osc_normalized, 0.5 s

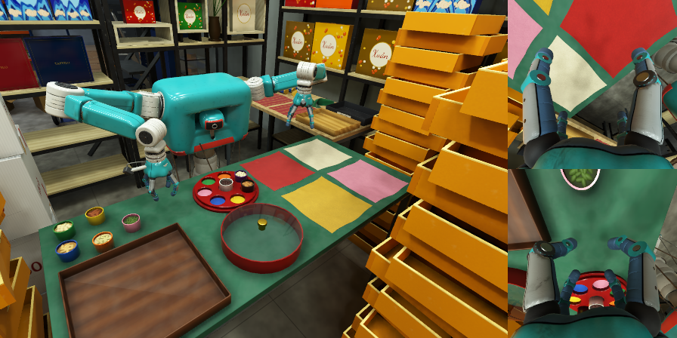R 411 -361 100, -1 1 -100, -66 75 1, 61, tips 0 -37 123, 37 0 123, 0 37 123, -37 0 123. L 381 290 209, 0 0 -100, 0 -100 0, 126, tips 0 73 123, 73 0 123, 0 -73 123, -73 0 123. Base. Camera 1176 -560 648, -68 52 -52, 59 81 4

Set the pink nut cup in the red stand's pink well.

[0.040, -0.593, -0.020, 0.006, 0.002, -0.014, 0.02, 0.000, 0.000, 0.000, 0.000, 0.000, 0.000, 0.000, 0.000, 0.000, 0.000, 0.000, 0.000, 0.000, 0.000, 0.000, 0.000, 0.000, 0.000, -1.00, 0.000, 0.000, 0.000, 0.000, 0.000, 0.000, 0.000, 0.000, 0.000, 0.000, 0.000, 0.000, 0.000, 0.000, 0.000]
